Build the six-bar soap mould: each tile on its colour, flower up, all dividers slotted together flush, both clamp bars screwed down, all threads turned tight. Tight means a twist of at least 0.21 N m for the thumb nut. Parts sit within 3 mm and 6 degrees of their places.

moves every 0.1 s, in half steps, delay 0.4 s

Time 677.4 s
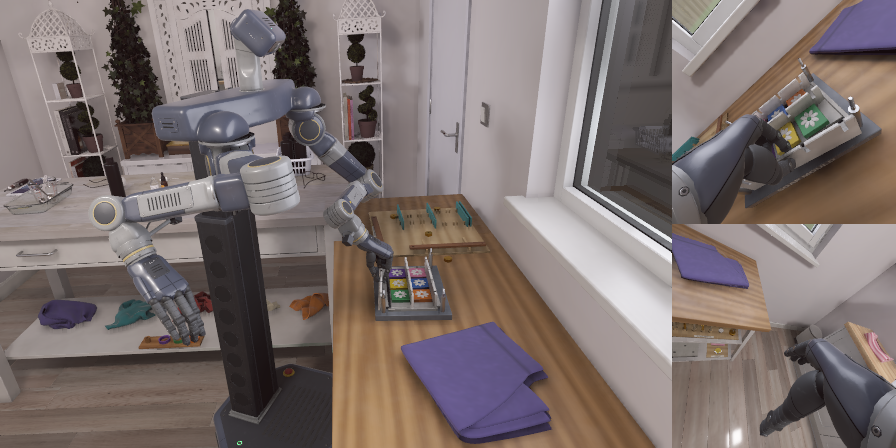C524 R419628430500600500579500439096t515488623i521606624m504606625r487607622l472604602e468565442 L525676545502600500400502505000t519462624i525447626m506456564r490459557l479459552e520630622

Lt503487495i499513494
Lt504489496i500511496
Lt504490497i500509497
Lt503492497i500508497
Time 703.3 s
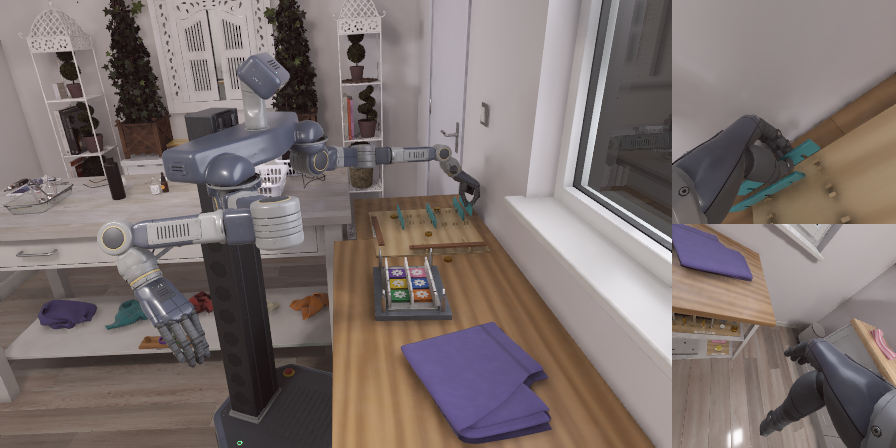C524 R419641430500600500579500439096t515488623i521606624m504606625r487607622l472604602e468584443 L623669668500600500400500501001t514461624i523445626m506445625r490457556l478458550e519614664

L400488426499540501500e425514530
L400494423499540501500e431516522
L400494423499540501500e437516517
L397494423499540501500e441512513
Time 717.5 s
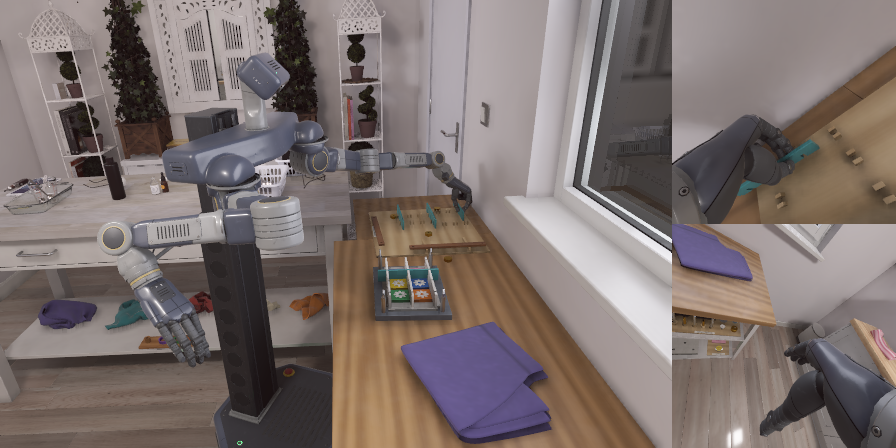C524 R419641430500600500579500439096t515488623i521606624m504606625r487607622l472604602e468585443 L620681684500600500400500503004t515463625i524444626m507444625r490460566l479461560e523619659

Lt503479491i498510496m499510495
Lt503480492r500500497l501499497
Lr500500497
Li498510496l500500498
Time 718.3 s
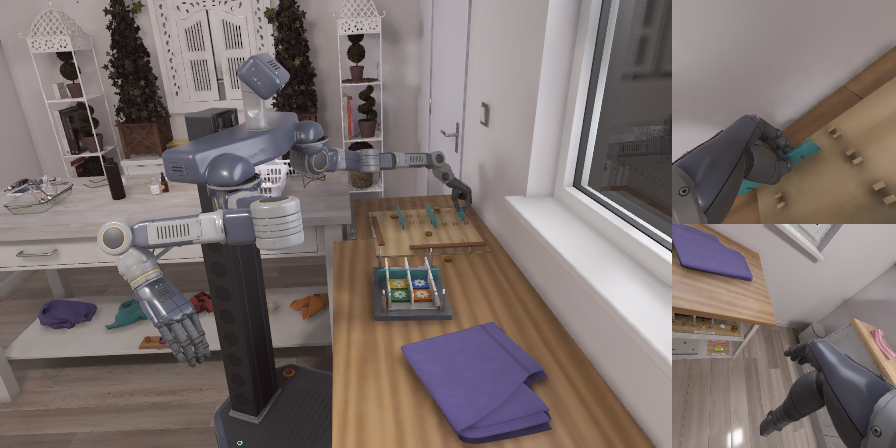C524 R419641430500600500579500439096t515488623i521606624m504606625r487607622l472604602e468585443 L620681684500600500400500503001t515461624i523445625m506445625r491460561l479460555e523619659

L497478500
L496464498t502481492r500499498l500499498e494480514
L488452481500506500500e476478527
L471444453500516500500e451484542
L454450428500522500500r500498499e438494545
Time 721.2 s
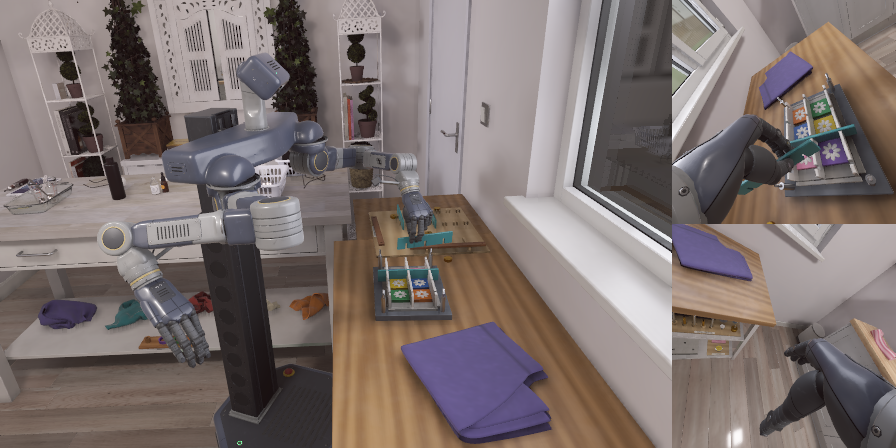C524 R419641430500600500579500439096t515488623i521606624m504606625r487607622l472604602e469585443 L550655564499600497476502597001t515461624i523445625m506445625r490457555l478458551e520615663

L476542465
L488538487499502501500
L496522498
L499508501
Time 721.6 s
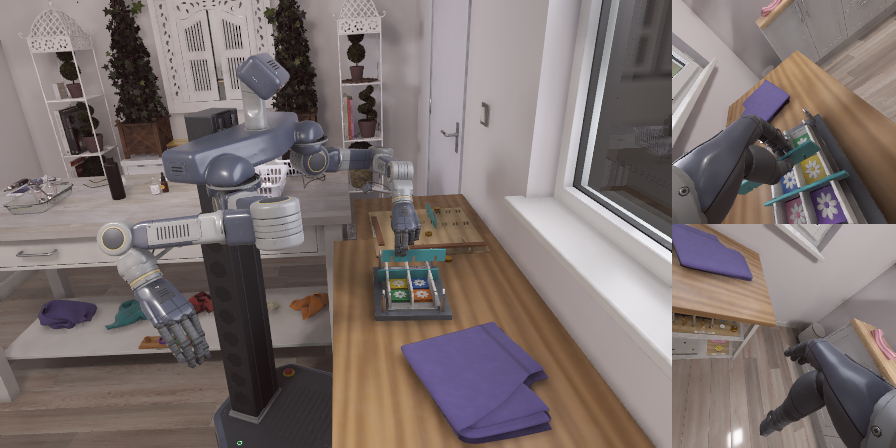C524 R419641430500600500579500439096t515488623i521606624m504606625r487607622l472604602e468585443 L537657540498600498501502600001t515461624i523445625m506445625r490457555l478458551e537616643

L500502503499500499500
hold
hold
Lt502482493m499511494
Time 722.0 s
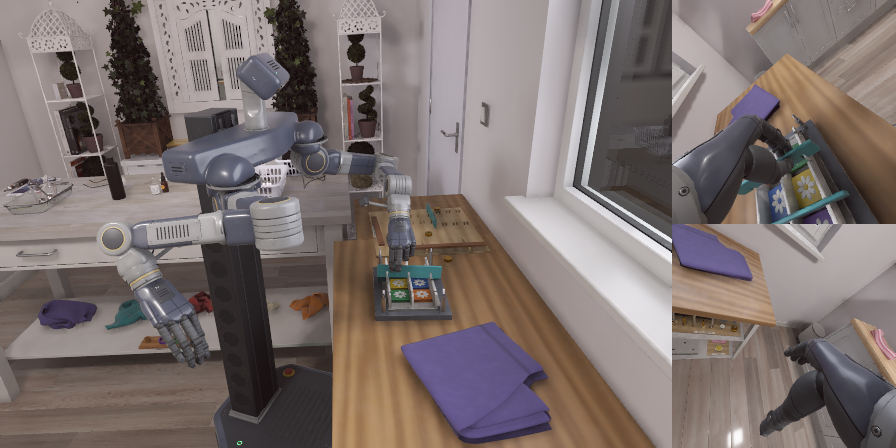C524 R419641430500600500579500439096t515488623i521606624m504606625r487607622l472604602e468585443 L534663537497600497504503600001t515461624i523445625m506445625r490457555l478458551e537619641

hold
hold
L500498503
hold
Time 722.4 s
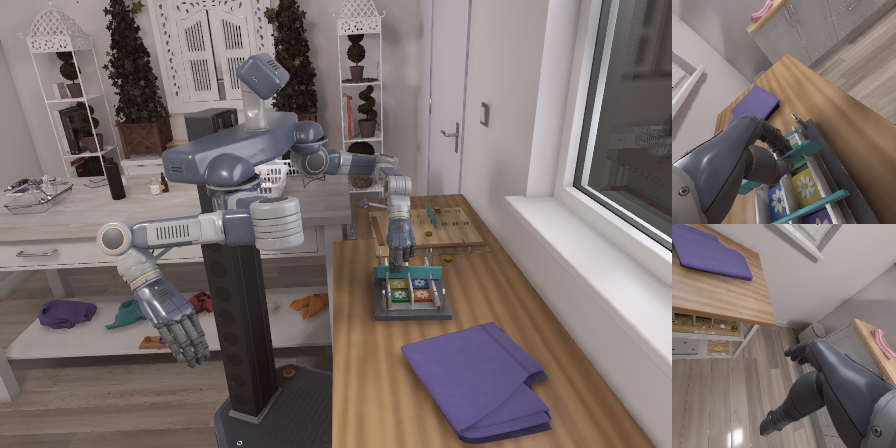C524 R419641430500600500579500439096t515488623i521606624m504606625r487607622l472604602e468585443 L535664537498600497504503600001t515461624i523445625m506445625r490457555l478458551e536620642

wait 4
L498502504
L500506503499500499500
L500508503499502496500
L500508503
L499506501499500499500
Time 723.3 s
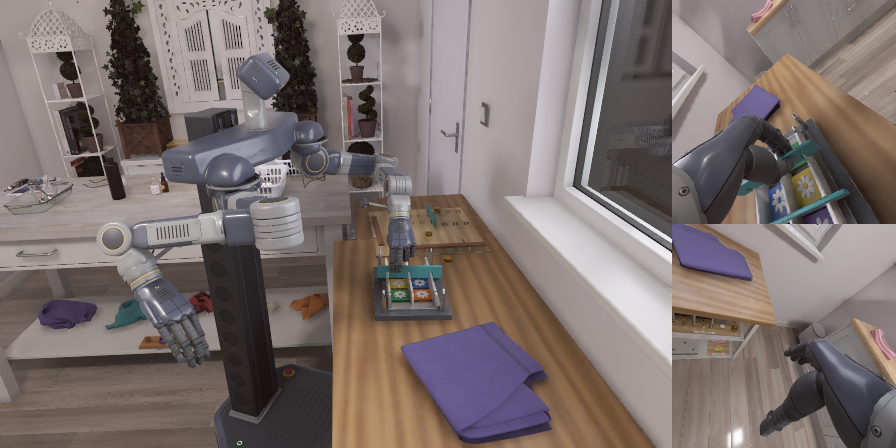C524 R419641430500600500579500439096t515488623i521606624m504606625r487607622l472604602e468585443 L535664537498600497504503600001t515461624i523445625m506445625r490457555l478458551e536620642

L500504500499500499500
L499504501
L499506501
L499506501
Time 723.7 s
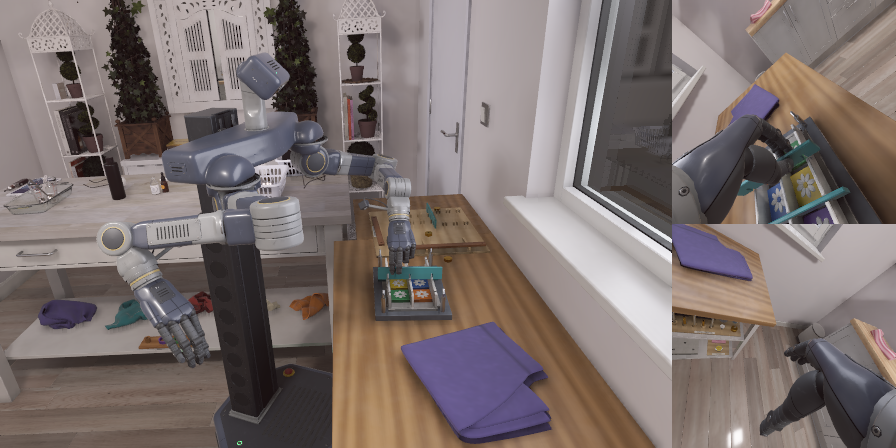C524 R419641430500600500579500439096t515488623i521606624m504606625r487607622l472604602e468585443 L535665537499600496505504600001t515461624i523445625m506445625r490457555l478458551e536621642

L499508501
L500510503e500498500
L500510503
L499510501
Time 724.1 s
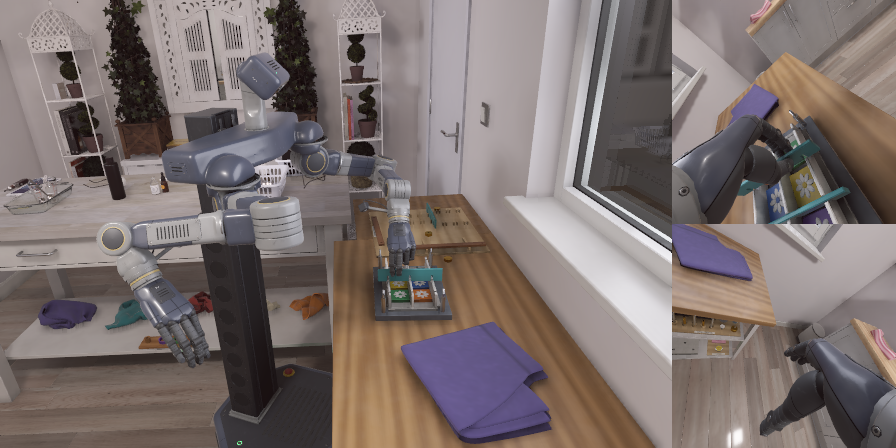C524 R419641430500600500579500439096t515488623i521606624m504606625r487607622l472604602e468585443 L535667537500600496505504600001t515461624i523445625m506445625r490457555l478458551e535622642

L499510501
L499510501
L497510503
L497510503
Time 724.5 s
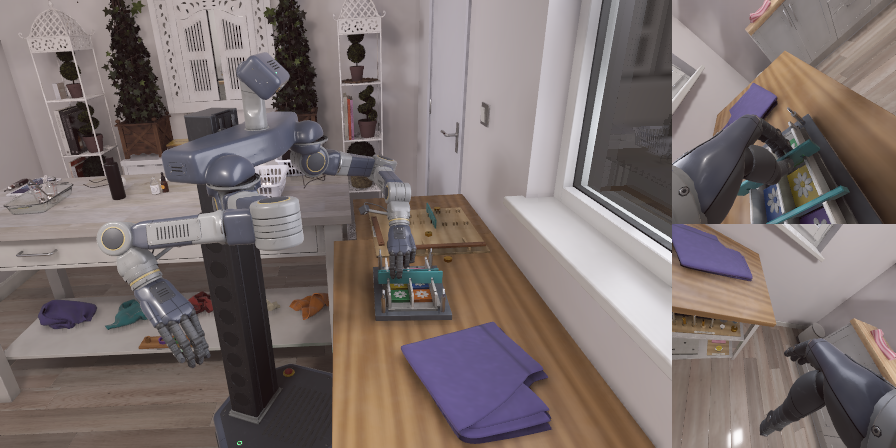C524 R419641430500600500579500439096t515488623i521606624m504606625r487607622l472604602e468584443 L535669537500600496505504600001t515461624i523445625m506445625r490457555l478458551e535622642

L499510501
L499510501
L499510501
L500510503
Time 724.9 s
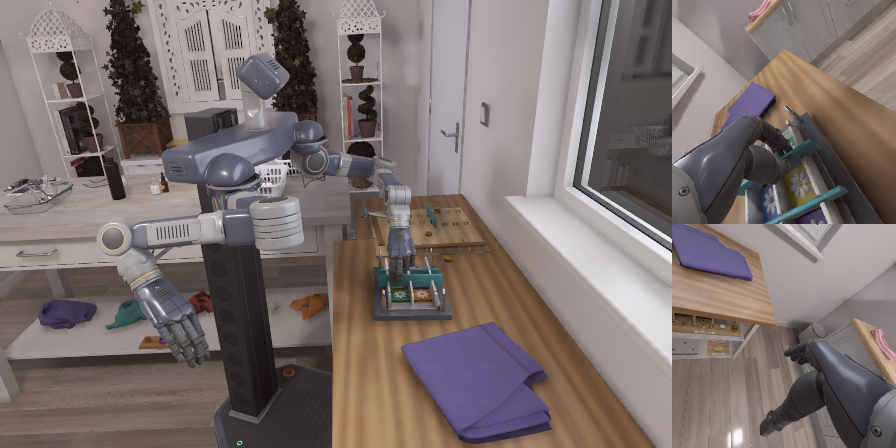C524 R419641430500600500579500439096t515488623i521606624m504606625r487607622l472604602e468585443 L535672537500600496505504600001t515461624i523445625m506445625r490457555l478458551e535623642

L500510503
L499508501
L499504501
L499502501
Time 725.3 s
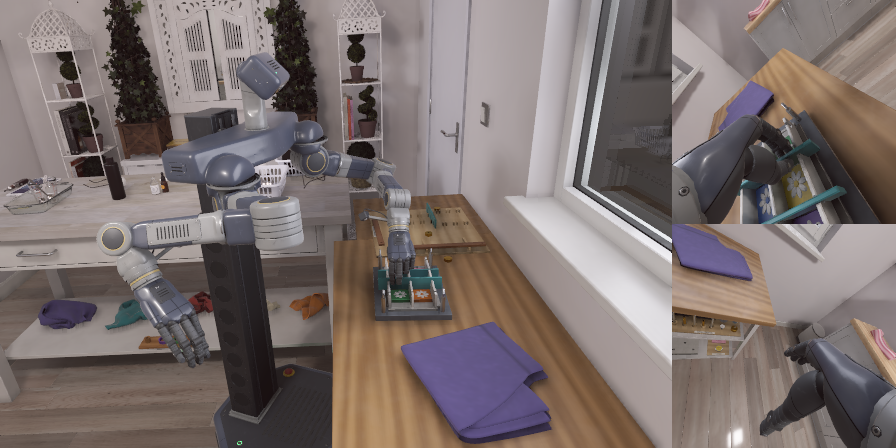C524 R419641430500600500579500439096t515488623i521606624m504606625r487607622l472604602e468585443 L535674537500600496505504600001t515461624i523445625m506445625r490457555l478458551e534625642

hold
hold
hold
hold
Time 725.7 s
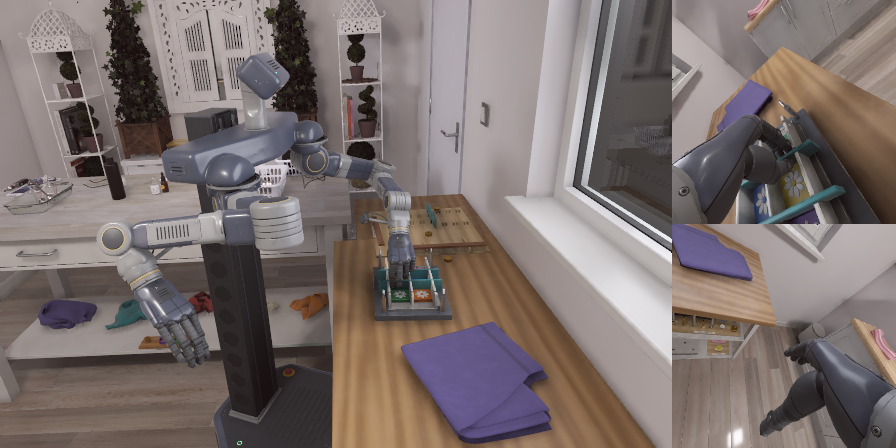C524 R419641430500600500579500439096t515488623i521606624m504606625r487607622l472604602e468584443 L535676537500600496505504600001t515461624i523445625m506445625r490457555l478458551e534626642

hold
L499496501
L499490501
L499484501
L499478501
L497476503
L499476501
L499476501t501482493i498511495
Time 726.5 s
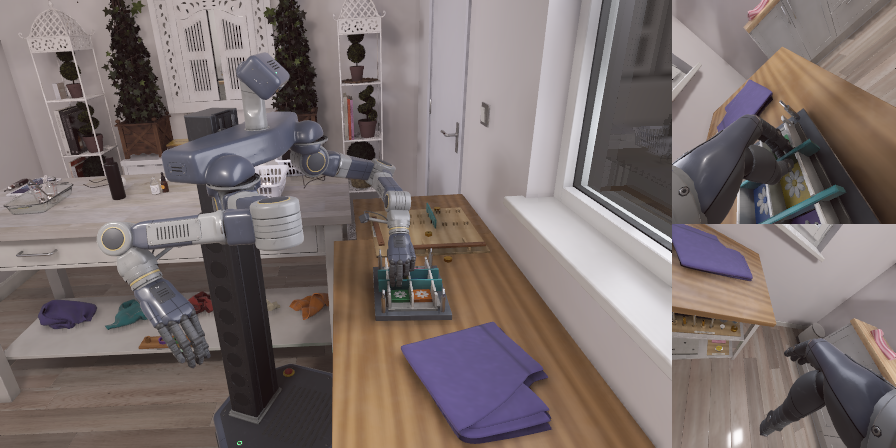C524 R419641430500600500579500439096t515488623i521606624m504606625r487607622l472604602e468585443 L535675537500600496505504600001t515461624i523445625m506445625r490457555l478458551e534626642

L499478501e508480500
L500480503e507484499
L500486503
L499492501
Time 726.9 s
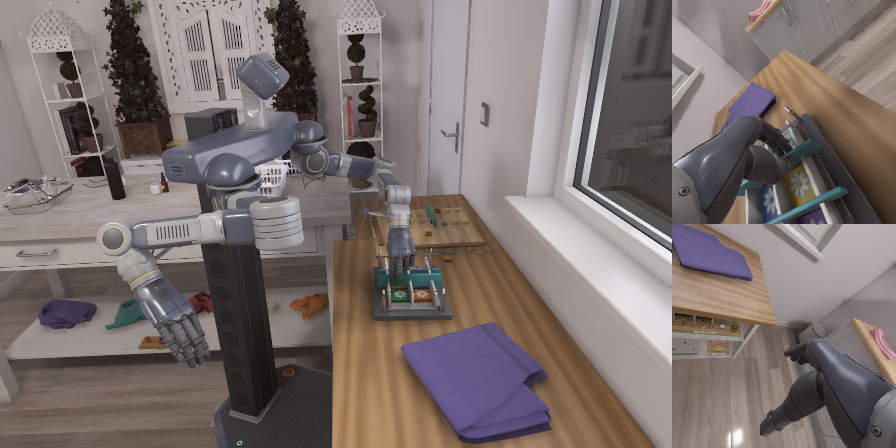C524 R419641430500600500579500439096t515488623i521606624m504606625r487607622l472604602e468585443 L535670537500600496505504600001t515461624i523445625m506445625r490457555l478458551e535623642

L499494501
hold
hold
hold
